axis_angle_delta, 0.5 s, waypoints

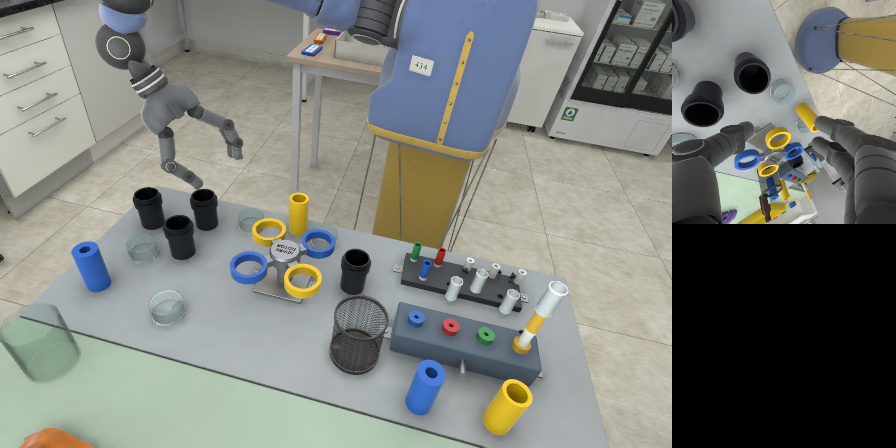R 727 -340 1069, -18 49 -85, -85 37 39, 77, tips 0 -50 177, 15 49 178, -15 49 178. Base. Camera 1322 143 1549, -73 -25 -64, -39 92 9

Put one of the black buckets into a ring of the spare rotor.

position: -0.2 -1.6 -1.2; rotation: -0.07 -0.48 0.87 33.7; gripper: 7.8; thumb: 0.0 0.0 0.0; index: 0.0 0.0 0.0; middle: 0.0 0.0 0.0
base: 0.0 0.0 0.0
